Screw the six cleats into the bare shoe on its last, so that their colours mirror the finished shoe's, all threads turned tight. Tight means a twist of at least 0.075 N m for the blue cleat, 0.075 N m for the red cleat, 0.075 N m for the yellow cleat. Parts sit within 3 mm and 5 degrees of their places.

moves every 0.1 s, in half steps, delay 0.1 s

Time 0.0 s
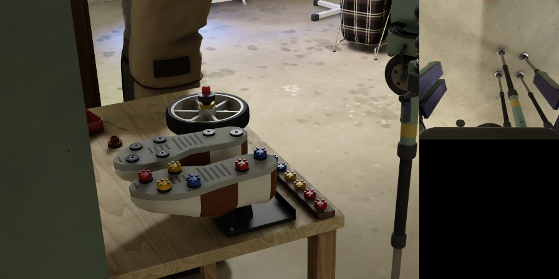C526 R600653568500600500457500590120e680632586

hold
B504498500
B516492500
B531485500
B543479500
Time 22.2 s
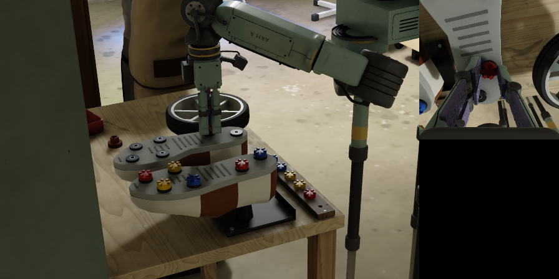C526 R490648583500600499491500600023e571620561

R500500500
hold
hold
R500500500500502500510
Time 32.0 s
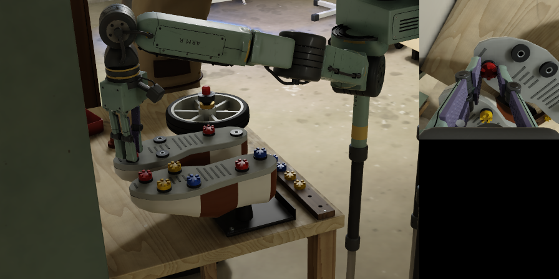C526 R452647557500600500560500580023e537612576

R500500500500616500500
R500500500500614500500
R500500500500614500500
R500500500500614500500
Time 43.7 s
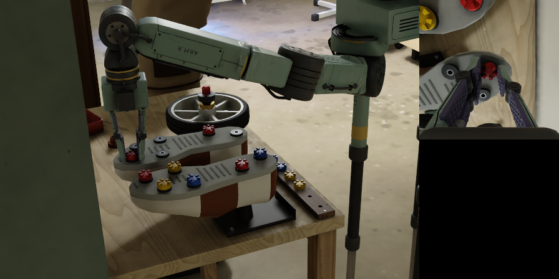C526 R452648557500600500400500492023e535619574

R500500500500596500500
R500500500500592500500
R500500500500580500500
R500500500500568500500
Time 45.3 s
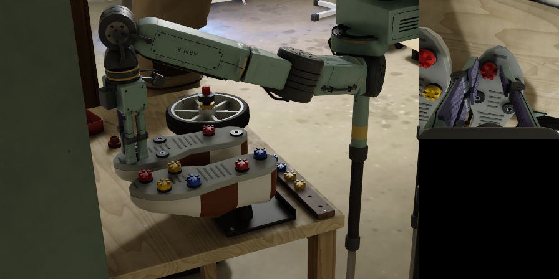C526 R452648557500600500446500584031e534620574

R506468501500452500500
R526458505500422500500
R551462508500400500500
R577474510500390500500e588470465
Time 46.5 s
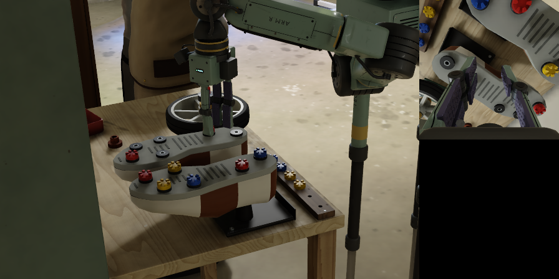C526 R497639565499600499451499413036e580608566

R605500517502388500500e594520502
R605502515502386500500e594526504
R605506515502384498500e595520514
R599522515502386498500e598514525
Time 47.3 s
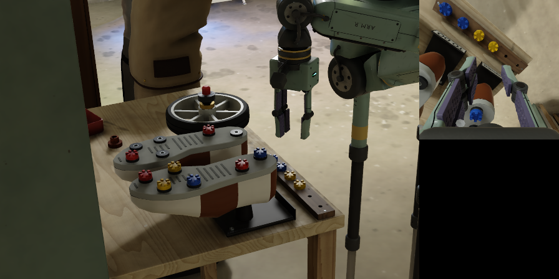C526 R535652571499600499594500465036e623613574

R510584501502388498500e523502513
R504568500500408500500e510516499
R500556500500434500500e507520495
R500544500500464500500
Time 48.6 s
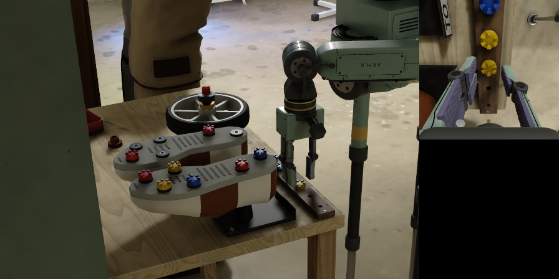C526 R537674571500600500593500536036e627617575

R500514500
R500510500500500500483
R500504500500496500500
R500502500500494500500
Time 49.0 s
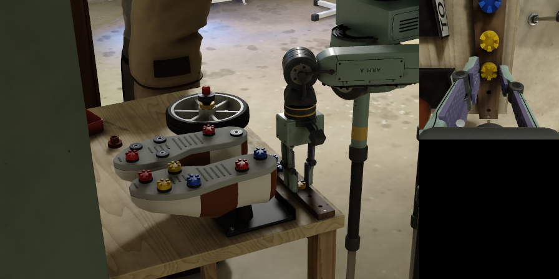C526 R537677571500600500593500536025e627619574

hold
hold
R500478500500500500494
R500452500
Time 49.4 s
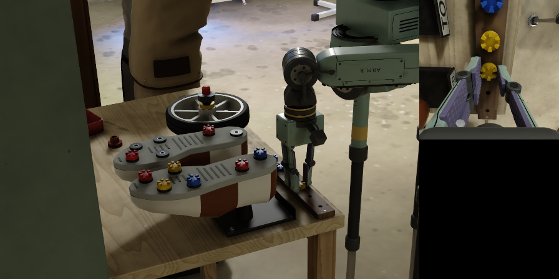C526 R536676571500600500592500538023e627618575

R502424500
R500404500500498500500e493470509
R494388497500494500500e481484494
R484384498500486500500e460492480
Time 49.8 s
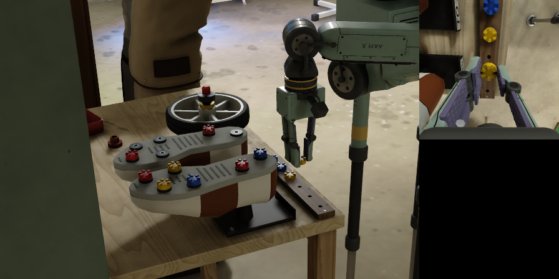C526 R537660571500600500592501539023e626613577

R460394494500478500500e433492469
R433408491500470498500e402494457
R405446488502468498500e384494457
R383476485500466500500e379486469
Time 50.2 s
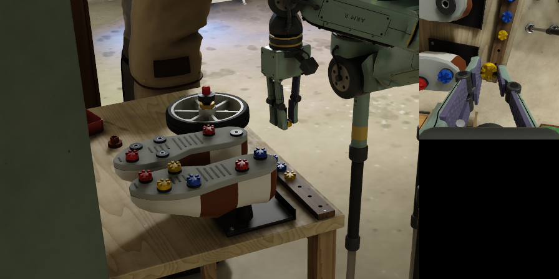C526 R527639570500600500584500554023e614611571

R375496485498466500500e383478483
R373502484498466502500
R373504484498466502500
R377504485498468502500
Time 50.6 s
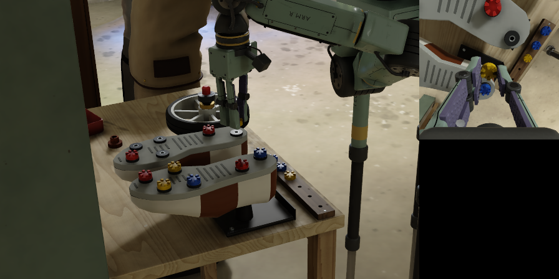C526 R501637566501600501569499573023e589607566

R379504483498466502500
R387504484498466502500
R403504488498466502500
R417502489498468502500
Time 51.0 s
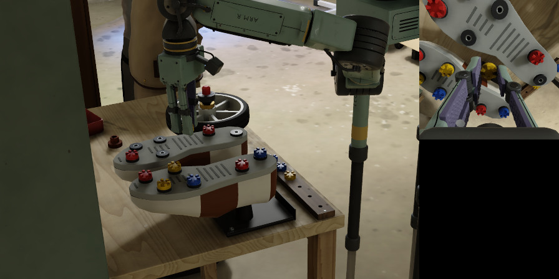C526 R477637563501600501549499587023e565604569

R439504491498472502500
R456504493498480502500
R476502495
hold
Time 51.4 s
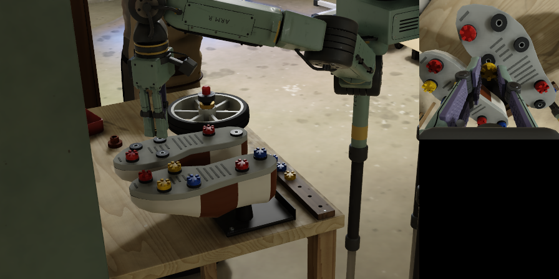C526 R465638561500600500533500594023e550604574

R500502500500498500500
hold
hold
R502510498500494500500
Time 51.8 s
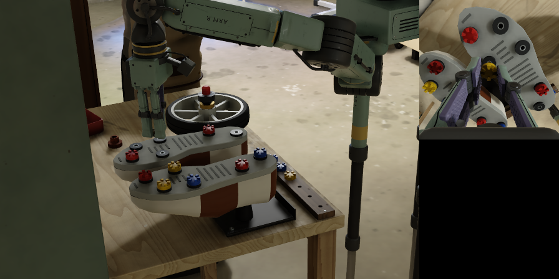C526 R465638561500600500533500595023e551604574

R506520499500488500500
R506530499500484500500
R506530499500484500500
R504526500500488500500
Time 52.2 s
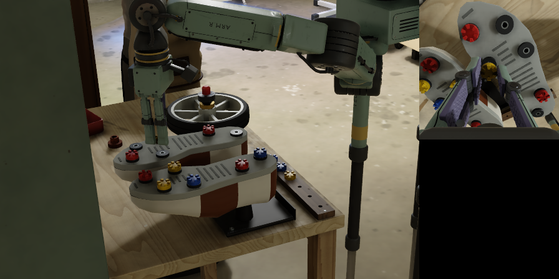C526 R466642561500600500524500597023e552605572

R502520500
R502516500500498500500e503512492
R500512498
R500508500
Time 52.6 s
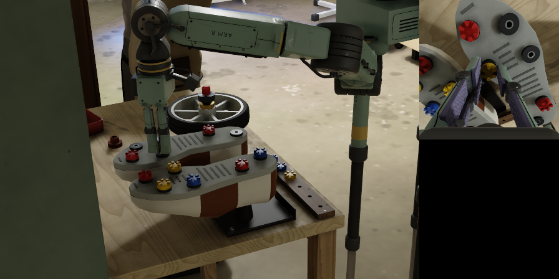C526 R467646561500600500520500598023e554607571

R500506502
R500504500
hold
hold
R500502500500532500500
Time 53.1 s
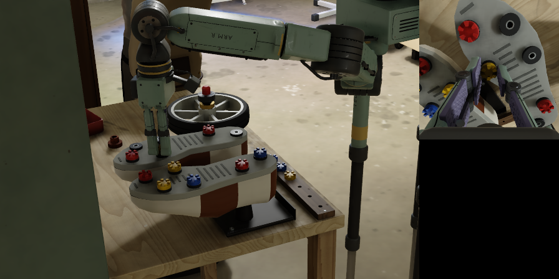C526 R467647561500600500520500598023e554608570

R500502500500566500500
R500502500500590500500
R500502500500606500500
R500502500500612500500
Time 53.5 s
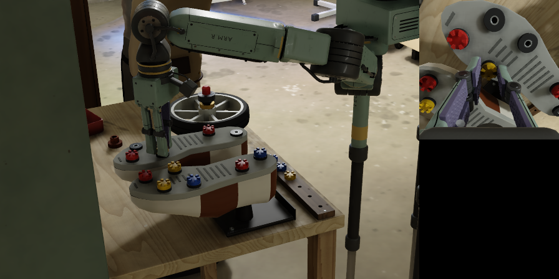C526 R467647561500600500556500583023e554610569

R500502500500614500500
R500502500500612500500
R500500500500614500500
R500500500500614500500
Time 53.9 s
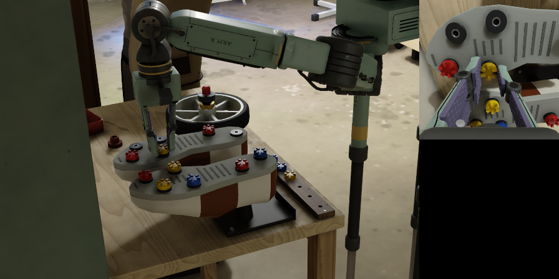C526 R467647561500600500599500517023e553613568

R500500500500614500500
R500500500500612500500
R500500500500614500500
R500500502500612500500
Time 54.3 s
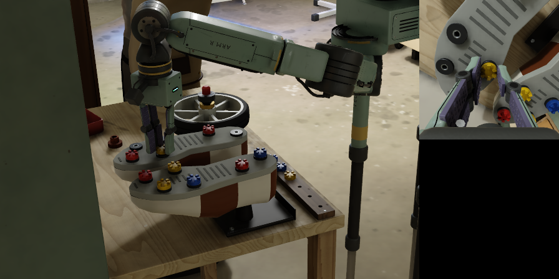C526 R467647561500600500579500439023e552616567

R500500502500612500500e500498500
R500500502500612500500
R500500502500612500500
R500500502500614500500
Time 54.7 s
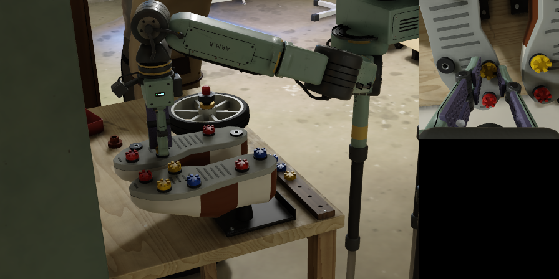C526 R467647561500600500511500401023e552617567

R500500502500614500500e506492503
R500500502500614500500
R500500502500612500500
R500500502500612500500e500502500
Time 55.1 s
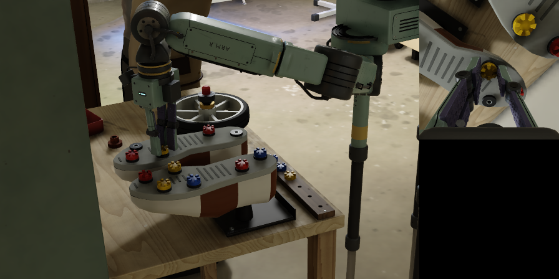C526 R467647561500600500434500425023e552617567

R500500502500612500500e506490503
R500500502500614500500
R500500502500612500500
R500500502500614500500
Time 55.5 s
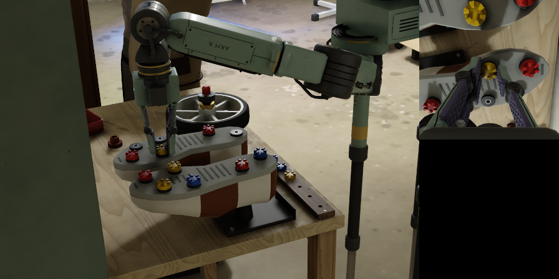C526 R467647561500600500400500495023e551617567

R500500500500614500500e506492503
R500500500500614500500
R500500500500612500500
R500500500500598500500
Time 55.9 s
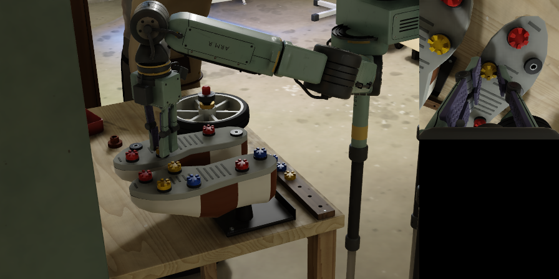C526 R467648561500600500428500570023e551617567

R500500500500580500510
R500500500500546500508
R500500500500508500500
R500500500500468500500
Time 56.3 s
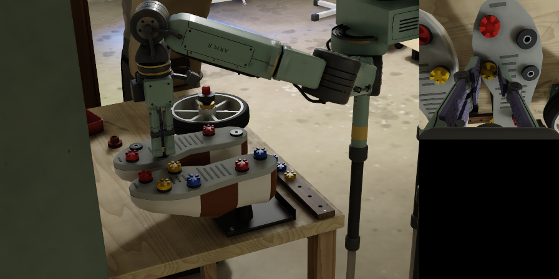C526 R467648561500600500477500597028e551619566

R500500500500436500500
R500500500500410500500
R500500500500394500500
R500500500500392502500
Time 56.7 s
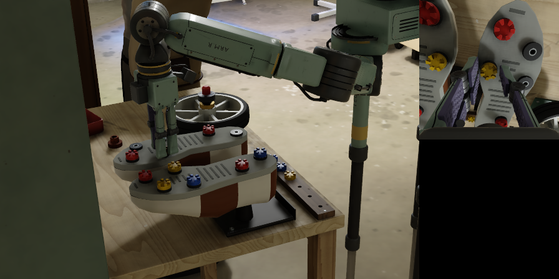C526 R467648561500600500440500580031e551618567

R500500500500390502500
R502500500500386500500e507478507
R500500498500390500500
R500500500500388500500
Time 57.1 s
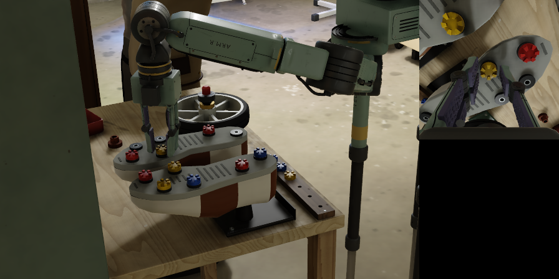C526 R467648561500600500401500514031e553614568

R500500500502390500500
R500500500500388500500
R500500500500388500500
R500500500500386500500
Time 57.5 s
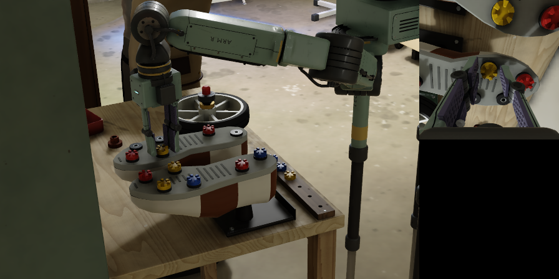C526 R467648561500600500421500438031e553611569

R500500500500388500500
R500500500500390500500e504494502
R500498500500390502500
R500500500500388500500
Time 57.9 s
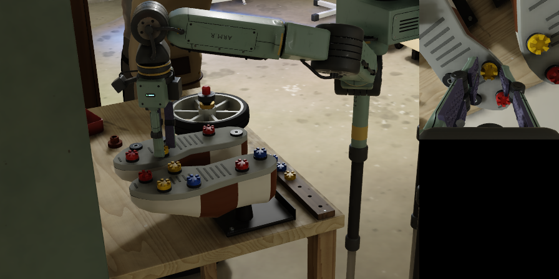C526 R467648561500600500490500400031e554607571

R500500500500386500500e500502498
R500500502500386500500
R500502500500386500500e500502498
R500500500500390500500e498506498
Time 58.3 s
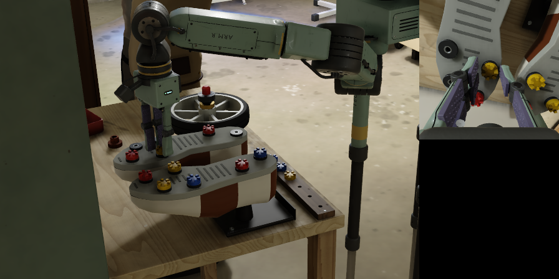C526 R467648561500600500573500431031e555607571

R500500500500388500500
R500500500500386500500e500502500
R500498500500386500500e500504498
R500500500500390500500
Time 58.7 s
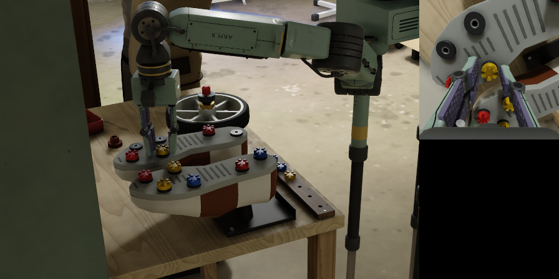C526 R467648561500600500600500496031e554607571

R500500500500388500500e500502500
R500500500500390500500
R500500500502390500500
R500500500500400500500e503486506
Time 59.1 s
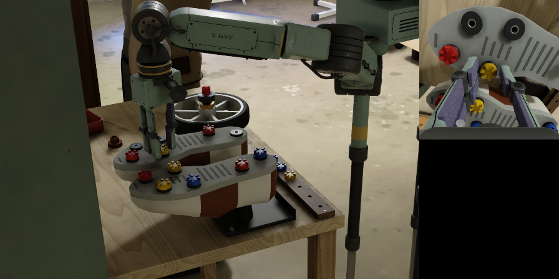C526 R467648561500600500573500568031e554607571

R500500500500418500488
R500500500500448500500
R500500500500478500500
R500500500500494500500
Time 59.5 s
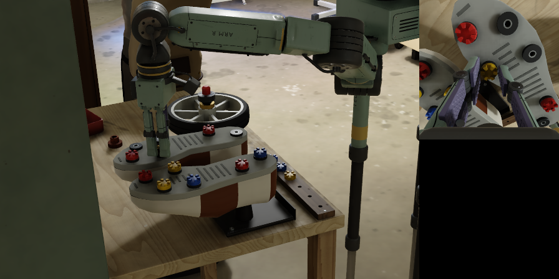C526 R467648561500600500523500597024e555604572

hold
R500500500500500500494
hold
R500500500500506500500
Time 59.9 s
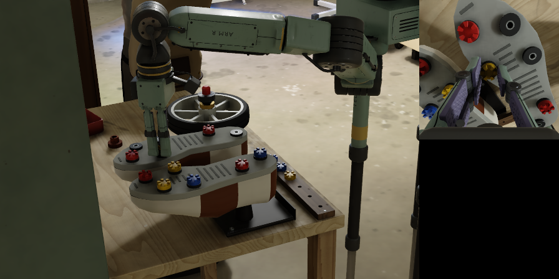C526 R467648561500600500520500598023e555604572

R500500500500532500500
R500500500500562500500
R500500500500590500500
R500500500500604500500
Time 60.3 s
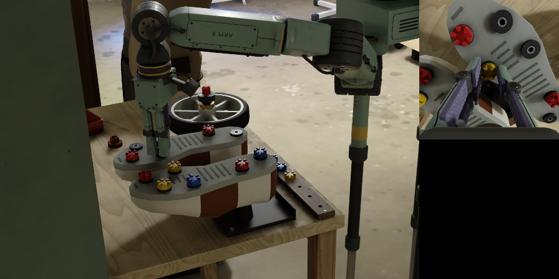C526 R467648561500600500542500591023e555606571

R500500500500612500500
R500500500500610500500
R500500500500614500500
R500500500500614502500
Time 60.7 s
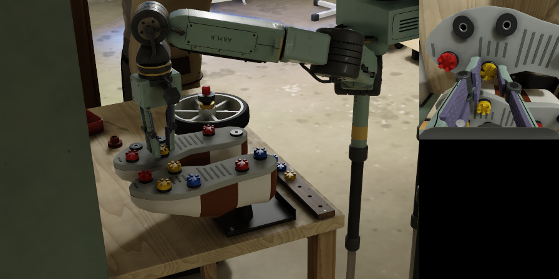C526 R467648561500600500593500537023e554610570

R500500500500612502500
R500500500500614500500
R498500500500612500500
R498500500500610500500
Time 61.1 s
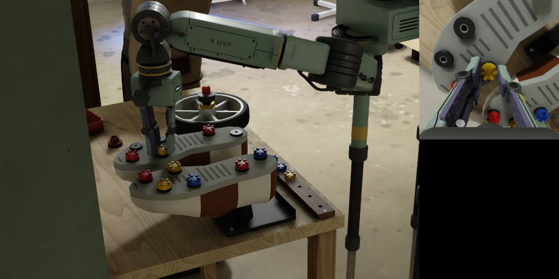C526 R467648561500600500585500448023e553614568

R500500500500614500500
R500500500500616500500
R500500502500614500500
R500500502500612500500
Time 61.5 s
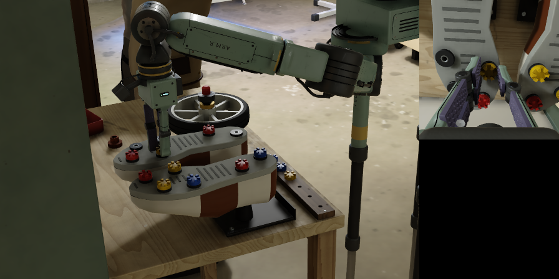C526 R467648561500600500530500404023e552617567

R500500502500612500500e500498500
R500500502500612500500
R500500502500612500500
R500500502500614500500e498504500
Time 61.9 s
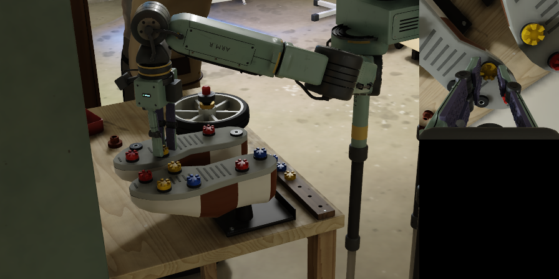C526 R467648561500600500451500413023e552618567

R500500502500614500500e502486504
R500500502500614500500
R500500502500610500500
R500500502500612500500
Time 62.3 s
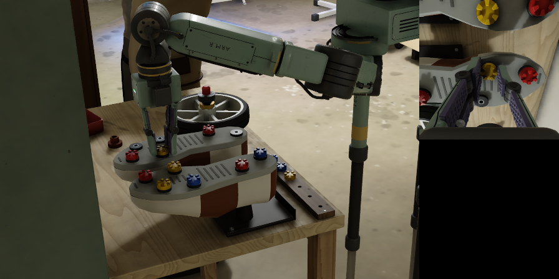C526 R467648561500600500403500476023e552617567

R500500502500614500500e504496500
R500500502500612500500
R502500502500614500500
R502500500500610500500
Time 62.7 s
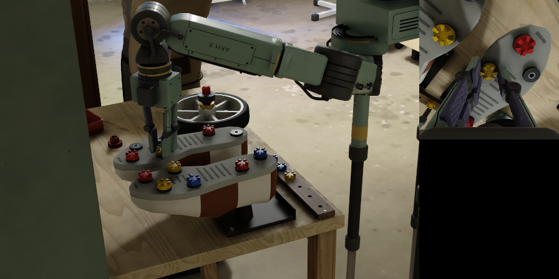C526 R467648561500600500416500554023e552618567

R502500500500600500500
R500500500500582500510
R500500500500546500508
R500500500500508500500
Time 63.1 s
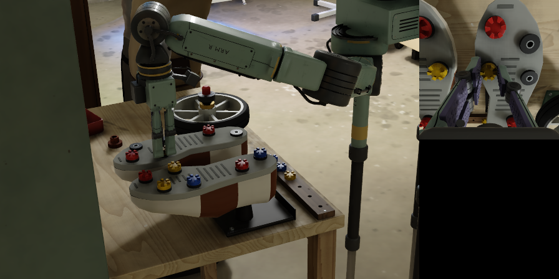C526 R467648561500600500471500596024e551620566

R500500500500468500500
R500500500500436500500
R500500500500412500500
R500498500500400500500
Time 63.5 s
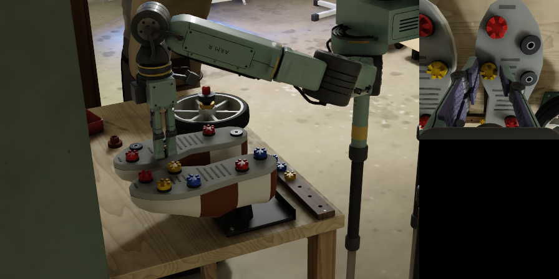C526 R467648561500600500456500590031e551620566

R500500500500392500500e510482505
R500500500502392500500
R500500500502406500500
R502500500500422500488
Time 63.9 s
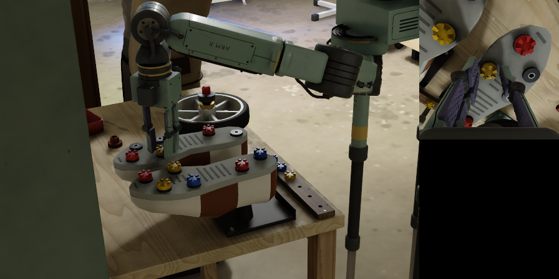C526 R467648561500600500406500535031e552616567

R500500498500450500500
R500500500500476500500
R500500500500492500500
hold
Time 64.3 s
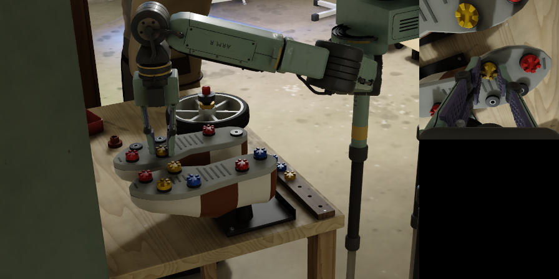C526 R467648561500600500400500497024e553615567

hold
R500500500500502500494
hold
R500500500500500500500
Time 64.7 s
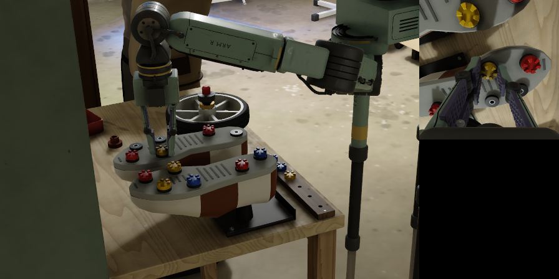C526 R467648561500600500400500496023e553615567

hold
hold
R500500500500532500500
R500500500500566500500
R500500500500592500500
